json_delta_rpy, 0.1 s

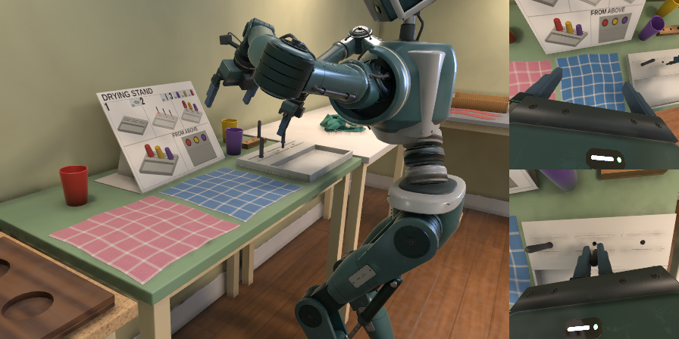R 456 -132 99, 33 5 -94, 17 -99 1, 13. L 401 268 263, 55 -20 -81, -34 -94 -1, 110. Base. Camera -258 1165 436, 51 -80 -31, -84 -54 3

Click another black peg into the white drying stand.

{"right": {"position": {"x": 2.1, "y": 0.9, "z": -0.5}, "grip": 0.00}}
